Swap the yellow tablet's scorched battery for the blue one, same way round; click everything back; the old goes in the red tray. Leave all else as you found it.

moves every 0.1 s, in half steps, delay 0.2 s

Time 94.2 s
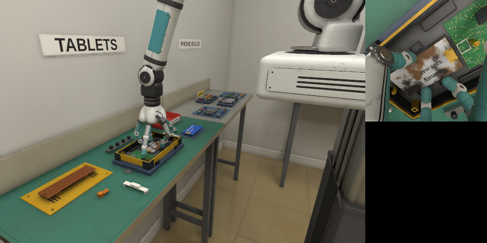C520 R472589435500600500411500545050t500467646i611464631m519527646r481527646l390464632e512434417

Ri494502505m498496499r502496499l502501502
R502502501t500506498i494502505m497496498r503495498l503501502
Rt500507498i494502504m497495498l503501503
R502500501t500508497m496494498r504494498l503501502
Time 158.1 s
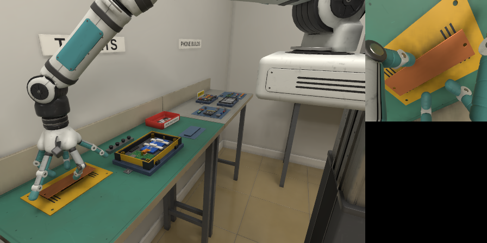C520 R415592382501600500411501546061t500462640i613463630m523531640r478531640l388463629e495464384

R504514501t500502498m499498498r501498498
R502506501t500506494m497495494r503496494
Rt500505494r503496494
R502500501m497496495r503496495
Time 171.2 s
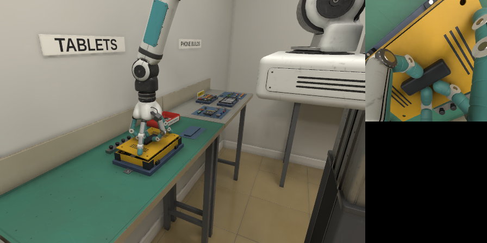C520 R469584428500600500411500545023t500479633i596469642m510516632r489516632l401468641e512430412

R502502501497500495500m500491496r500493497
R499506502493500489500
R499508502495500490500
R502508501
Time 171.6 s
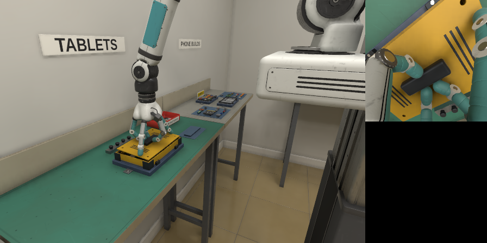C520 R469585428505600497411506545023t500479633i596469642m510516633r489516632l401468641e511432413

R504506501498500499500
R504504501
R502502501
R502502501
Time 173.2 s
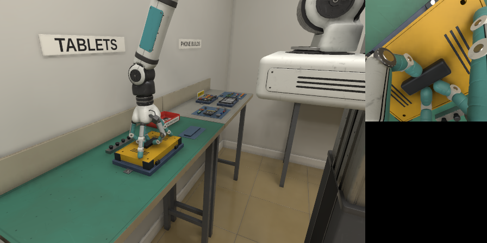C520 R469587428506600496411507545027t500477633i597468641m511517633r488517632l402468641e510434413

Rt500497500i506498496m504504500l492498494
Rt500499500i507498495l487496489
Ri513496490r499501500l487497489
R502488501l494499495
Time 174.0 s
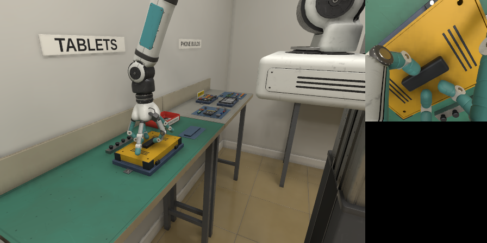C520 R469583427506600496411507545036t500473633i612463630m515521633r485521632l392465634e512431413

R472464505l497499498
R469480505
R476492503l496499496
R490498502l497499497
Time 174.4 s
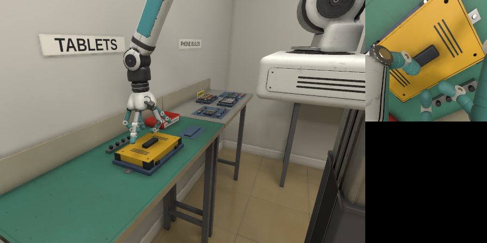C520 R464575428506600496411507545036t500473633i613463629m515521633r485521632l390464632e514428411

R499498502
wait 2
Rt500498502i499501501m502502502r498502503l501500501
Rt500485511i493503507m510513511r490513512l508502507
Rt500465516i483506513m523531517r477532517l517506513
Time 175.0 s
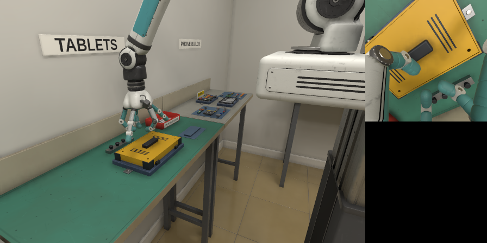C520 R462575428506600496411507545037t500473633i612463629m515522633r485521633l387463629e513428411

Rt500449511i477507515m532544511r468544511l523508515
Rt500457503i479506512m528538502r472539502l520507511
Rt500471497i489503504
hold
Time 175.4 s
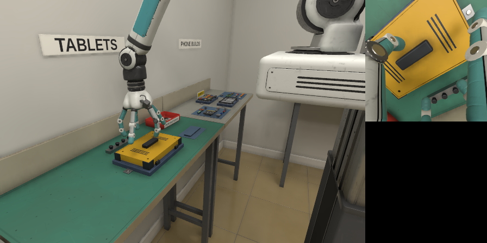C520 R462575428506600496411507545149t500419649i586472648m549567648r451568649l411471645e513428411

hold
hold
R496498502500502500500t500508500i498501499m498497500r502497500l505501501
R487498502t500512501i494502500m496494500r504494500l508502501
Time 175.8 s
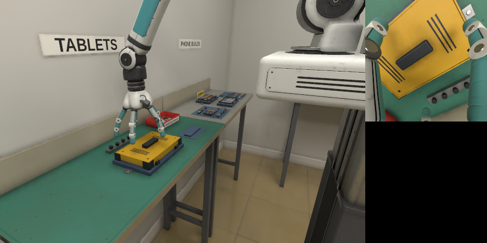C520 R462575428506600496411507545158t500410646i585472647m553572647r447573647l414472646e513428411

R483498504502504501500t500512500i492503500m494492500r505492500l510503500
R483498504500506503500t500508500i491503500m494492500r506492500l510503500
R483498504500506503500t500506500i490503500m494492500r506492500l510503500
R483498504502506501500t500504500i490503500m494492500r506492500l510503500
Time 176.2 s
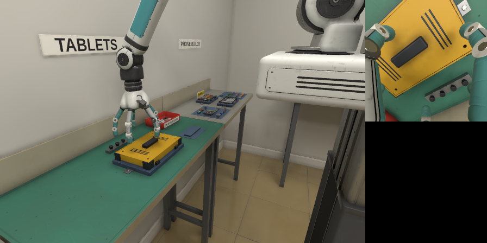C520 R458575429505600496413506548137t500425647i574476647m546562647r454563647l427476647e512430411

R482498503502506501500t500504500i490503500m493491500r506492500l510504500
R483498501500506503500t500505500i489504500m493491500r506492500l510504500
R483498504500506503500t500506500i489504500m494491500r506492500l510504500
R483498504500506500500t500507500i489504500m494491500r506492500l511503500
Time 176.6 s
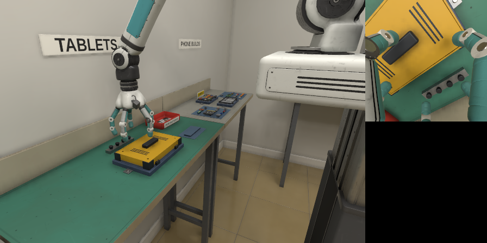C520 R454575429504600497414505551119t500430647i563479647m539553647r461554647l437480647e511432411

R483498504500506500500t500508500i490503500m493491500r506491500l511503500
R482496503502506501500t500508500i489503500m493491500r506491500l511503500
R483498504500506503500t500509500i489503500m493491500r507491500l511504500
R485498503500508503500t500508500i489504500m493491500r507491500l511504500
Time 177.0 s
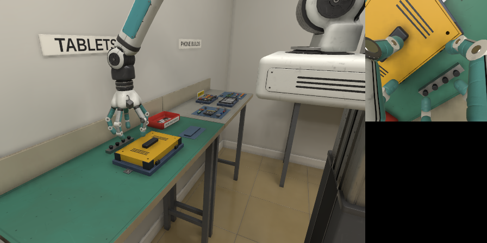C520 R449575430503600497417504556093t500441647i549484647m530541647r469543647l452484647e510434411

R483498504502508501500t500509500i489504500m493490500r507491500l511504500
R482496503502506501500t500510500i489504500m493490500r507490500l511504500
R483498501502506501500t500511500i489504500m493490500r507490500l511503500
R483498504502506501500t500511499i489504499m493491499r507490499l511503499
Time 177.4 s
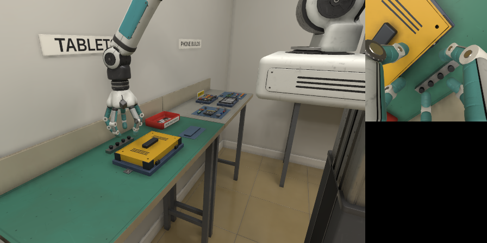C520 R446575431503600498420503560070t500451647i537488647m523531647r476533647l463488647e509436411

R483500504502506501500t500511499i488504499m493491499r507490499l512504499
R483500504500506503500t500511500i494502500m496495500r507491500l506502500
R485500503500506503500t500511500i495501500m497496500r503496500l505502500
R483500504502506501500t500511500i496501500m498497500r503496500l504501500
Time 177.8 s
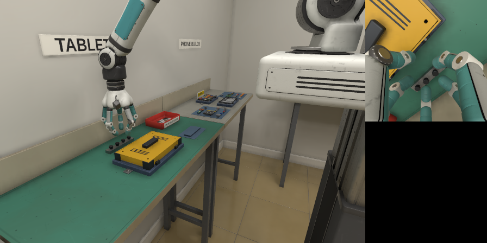C520 R441575431502600499423502563043t500465646i525492647m515521647r484522647l475492647e507438411

R482500503502506501500t500506500i499500500m499499500r501498499l502500500
R483500501502506501500t500503498i493502497m496494497r505493497l507502497
R485502503502506501500t500501500i499500500m499499500r501499500l501500500
R483504504500506500500t500504500
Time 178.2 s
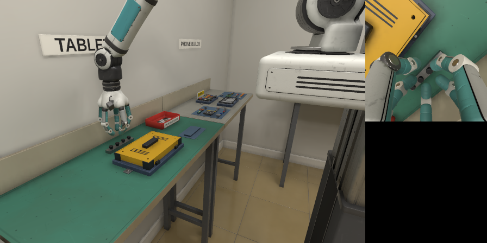C520 R437576432501600500426501567028t500475646i520493645m512517646r488516646l481493646e506440411

R483504504499506502500t500503499i496501498m498497498r502497498l504502498
R485506503500506503500t500500501i500500501m501500500r499501500l499500500
R487510502t500499500i501500500m501500500r500501500l500501500
R489512504t500504499i495502498m497495498r503496498l505502498
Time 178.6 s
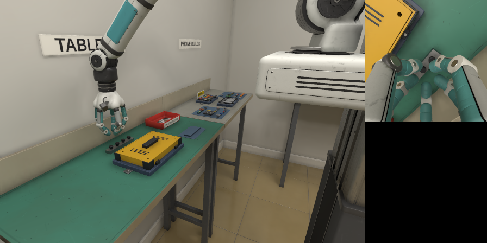C520 R433577433500600500429500570025t500477646i519494645m511516645r489515645l482494645e504444411

R492516503t500501500i501500500m501501501r499501501l498499501
R496520502t500502499i497501499m498499499r501498499l502500499
R499514502t500499501i504499502m502504502r498503502l496498502
hold
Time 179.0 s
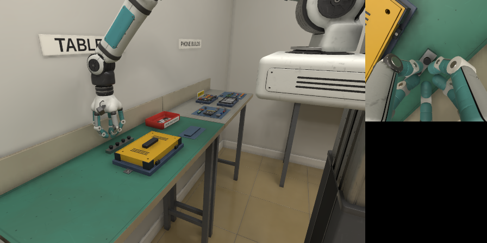C520 R430581433500600500429500570023t500479645i518494645m511515645r489515645l482494645e502448411

hold
hold
R503508500r499501500
R503520500500502500500
R503530500
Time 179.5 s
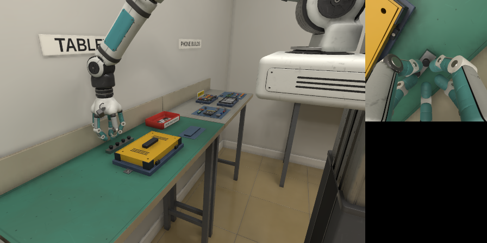C520 R430582433500600500429500570028t500478646i521493647m513518647r488517647l480493647e502450411

R502536501
R502532501
R503524500t500501500i498500500m499498500r501499500l502501500
R502514501t500505500i495501500m497496500r503496500l505502500
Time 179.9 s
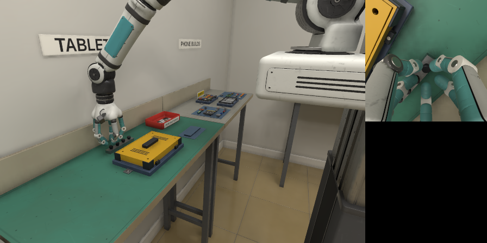C520 R430589433500600500430500571028t500478646i521493647m513518647r487518647l479493647e500455412

R504510501m497496500
R504504501t500505500i495502500m497496500r503496500l505502500
Rt500505500i495502500m497495500r503496500l505502500
Rt500505500i495502500m497495500r503496500l505502500
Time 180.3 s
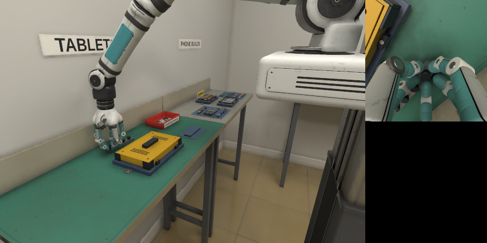C520 R430592433500600500430500571020t500482647i517494647m510515647r489515647l483495647e500457412

Rt500505500i495502500m499499500r503495500l506502500
Rt500501499i497501498m498497498r501498498l503501498
Rt500509494i486504491m491487490r509488491l514504491
Rt500517488i475508481m484477481r515479481l525508481
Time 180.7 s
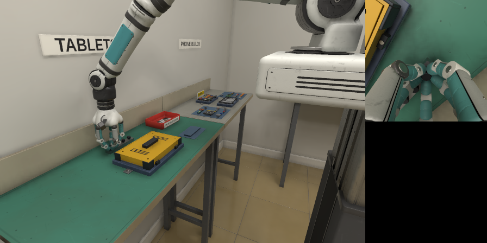C520 R431592433500600500430500571014t500486647i514496648m509513648r491512648l487496648e500457412

Rt500522485i469510475m480473475r519474476l531510475
Rt500521486i470510476m481474476
Rt500520486r518476477
R502496501t500523483i468511472m480471472r520473473l532511472
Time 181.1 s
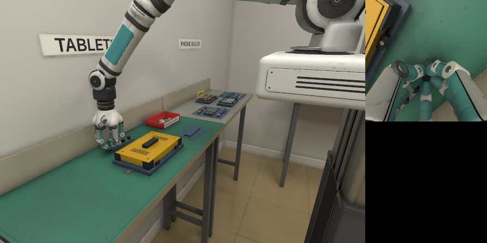C520 R431593433500600500430500571010t500488645i512496646m508511646r492510646l488496646e500457412

R502486501t500525481i465512469m478469469r522472470l535512468
R503472500i465512468m478469468r522471469
R504448498
R507430495
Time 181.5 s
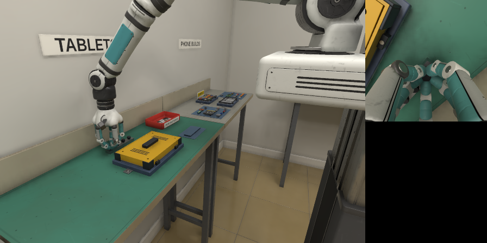C520 R430591433500600500430500571009t500488645i512496646m508511646r492510646l489496646e500455412

R519430484
R533444468
R546466450
R556486438
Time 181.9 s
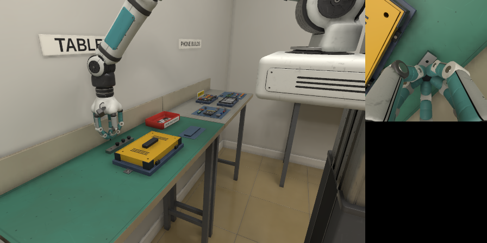C520 R433578430500600500430500571009t500488645i512496646m507511646r492510646l489496646e504442409

R559500437
R554506443
R540512463
R523514480
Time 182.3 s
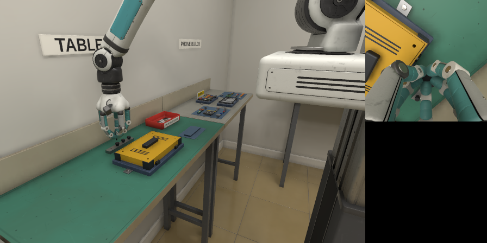C520 R444576417500600500430500571009t500488645i512496646m507511646r492510646l489496646e508433403

hold
R504502498
hold
hold
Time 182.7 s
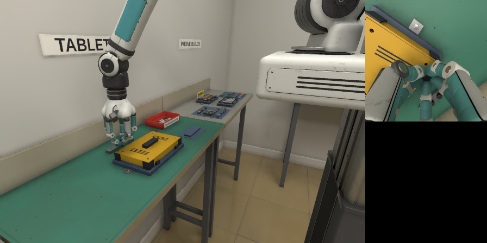C520 R448578413500600500430500571009t500488645i512496646m507511646r492510646l489496646e507433401

R502506501t500527478i462513462m477465461r524468463l538514462
R502516501t500530476i459514458m475463457r526466459l540514458
R503520500t500530475i459514456m475463455r526466457l541514456
R503518500
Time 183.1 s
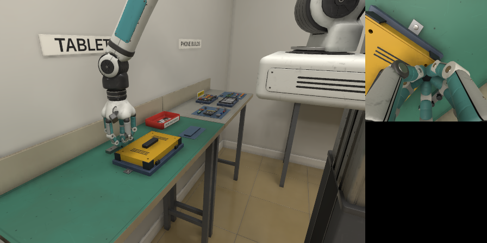C520 R448581413500600500430500571009t500489645i512496646m508511646r493511646l489497646e507435402

R503516500r526465457
R503512503
hold
hold
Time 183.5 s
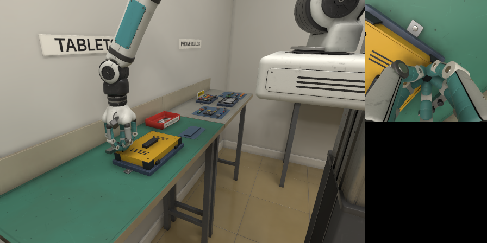C520 R448583413500600500430500571009t500489645i512496646m508511646r493511645l489497645e505437402

hold
R503506500
R503510500
R503514500
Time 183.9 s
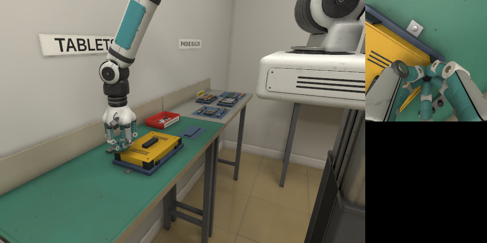C520 R448584413500600500430500571009t500489645i512496646m508511646r493511645l489497645e505437402

R503518500
R503520500
R503520500
hold
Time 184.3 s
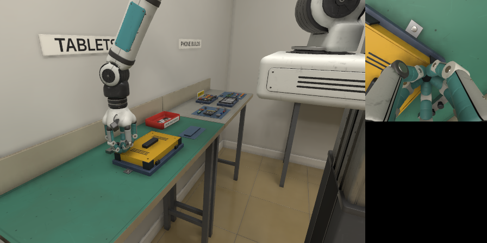C520 R448585413500600500430500571009t500489645i511496645m507511646r493510645l489497645e505438402

Ri459514457m474464457l541513457
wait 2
R503508500t500528478i462513463m476466462r524468463l538512463
R504498501t500521486i470510476m481473476r518475476l530510476
R503496500t500507495i488504493m493490493r507490493l512504493
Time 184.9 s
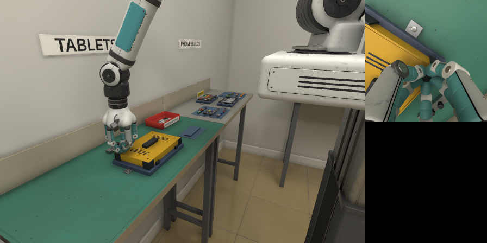C520 R448585413500600500430500571009t500489645i511496645m507511646r492510645l489497645e505439402

Rt500500499i499500500m500499500r500499500l500501500
Rt500500499i500500499m500500499r500500499l500500499
Rt500500499i500500499m500500499r500500499l500500499
Ri500500499m500500499r500500499
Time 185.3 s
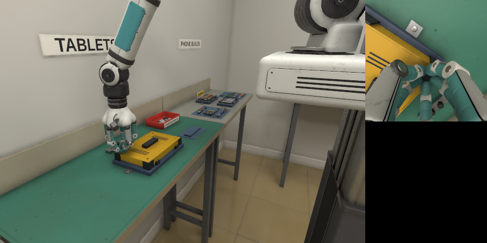C520 R448585413500600500430500571012t500486645i513495647m508512647r491511646l487496647e505438402

Rt500498499i502499499m501501499r499502499l499500499
Rt500493501i506498500m504505500r497505500l494498500
Rt500492501i507498500m505505500r496506500l492497500
Rt500495502i505499501m503504501r497504501
R503496503r499502501l497499501
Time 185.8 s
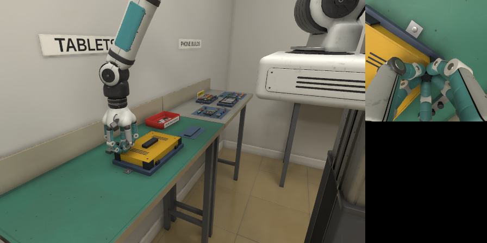C520 R448585413500600500430500571024t500480645i518494646m511516646r488516646l482494646e505438402

R503486503
R502474504
R497464513
R488464529
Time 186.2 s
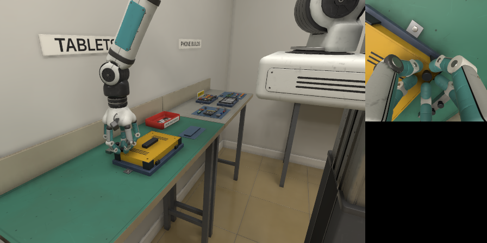C520 R448583413500600500430500571028t500478647i520493646m513518647r487518646l479493647e506436402

R476476553
R463488574
R460498587
R461504585
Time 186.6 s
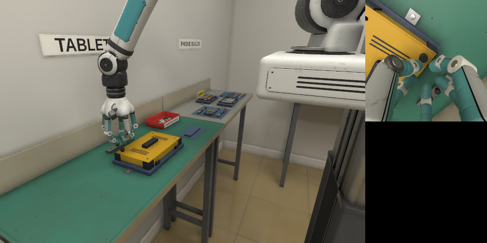C520 R442577424500600500430500571028t500478647i520493646m513518647r487518646l479493647e507437407

R469520571
R477538551
R488548529
R497548513
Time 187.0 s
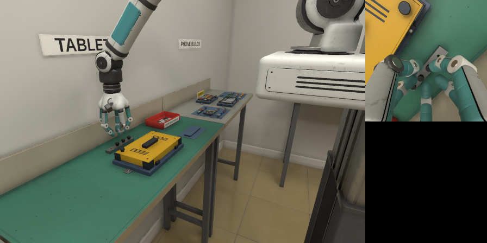C520 R435582439500600499430501571028t500478647i520493646m513518647r487518646l479493647e504448415

R502540504
R503530500t500502500i499500500m499498500r501499500l502501500
R503518500t500505500i496502500m497496500r503496500l505502500
R503512500t500505500m497496500
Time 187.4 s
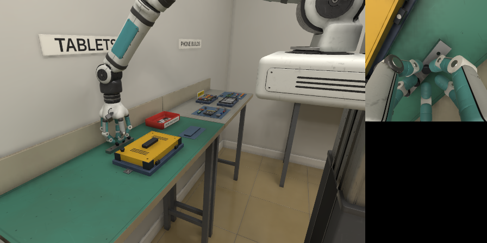C520 R434590441500600500430500571028t500479647i520493646m513518647r487518646l479493647e502455416

Rt500505500i496502500m497495500r503496500l505502500
Rt500505500i495501500m497495500r503496500l505502500
Rt500505500i495501500m497495500r503496500l505501500
Rt500505500i495501500r503496500l506501500
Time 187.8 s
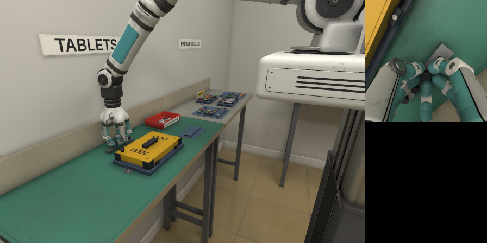C520 R434592440500600500430500571017t500485647i516495647m510514647r490514647l484495647e502457416

Rt500502499i499500499m498498498r501499499l502500499
Rt500510494i488504492m491488491r508489492l513504492
Rt500518488i476508483m484478482r515479483l524508482
Rt500523483i470510476m480472474r519474475l530510475
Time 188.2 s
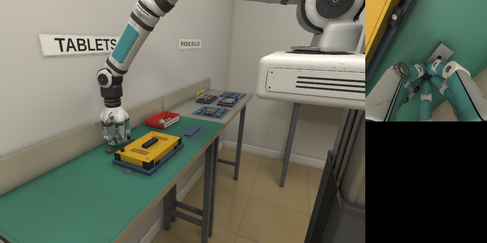C520 R434592440500600500430500571012t500487647i513496646m508512647r492512647l487496647e502456416

Rt500522484r518475476
Ri472509478m482472475l529509477
R502496501t500524483i468510474m480470471r520472473l532510474
R502484501t500526480i466511470m478468467r521471469l534511470
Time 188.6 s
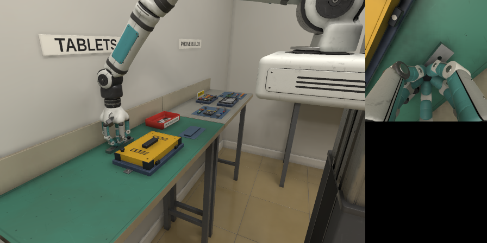C520 R434593440500600500430500571010t500489646i512496646m507512647r492511646l489497646e502457416

R503468500r522470469
R507442498m478467466l534511469
R512422492i466512469
R525428477
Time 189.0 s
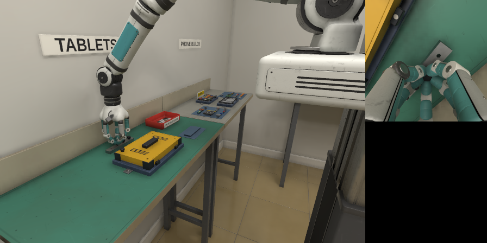C520 R434588440500600500430500571009t500489646i512496645m507512647r493511646l489497646e503451415

R541450459
R558474442
R569490432
R575498428
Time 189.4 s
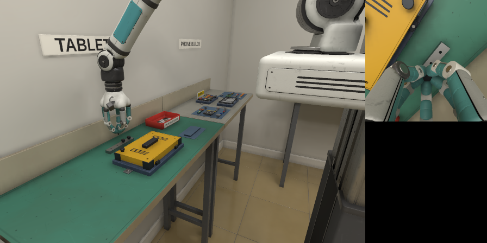C520 R440575434500600500430500571009t500489646i512496645m507512647r493511646l489497646e508437411

R575498428
R574498426
R574498426
R571502429
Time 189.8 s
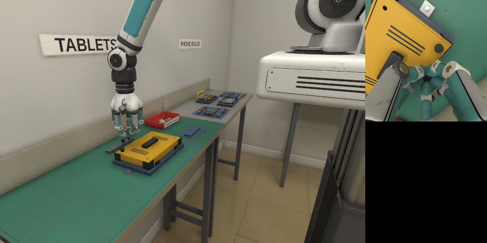C520 R456575418500600500430500571009t500489646i512496645m507512647r493511646l489497646e512427403

R565506437
R545512457
R525514477
R512510492
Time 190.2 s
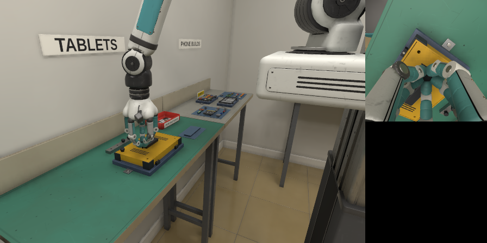C520 R469576403500600500430500571009t500489646i512496645m507512647r493511646l489497646e514422396

hold
hold
R503506500t500529477i463513464m477464460r524467463l537513464
R503516500t500531474i460514459m475462455r525465458l539513460
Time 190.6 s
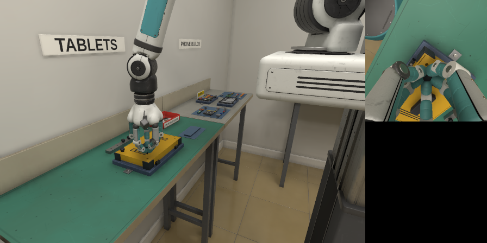C520 R471578401500600500430500571009t500489646i512496645m507512647r493511646l489497646e514423396

R503520500t500532473i460514458m475461453r526465456l540513458
R503520500
R503516500
R502510501i460515458l540513459
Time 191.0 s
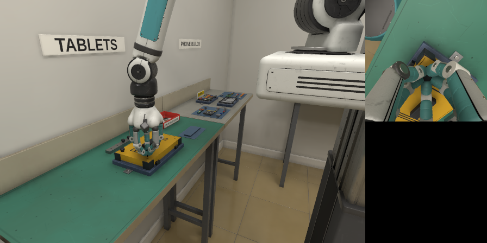C520 R471582401500600500430500571009t500489645i512496645m508511646r493511646l489497645e511426396

R503508500
hold
hold
R503508500
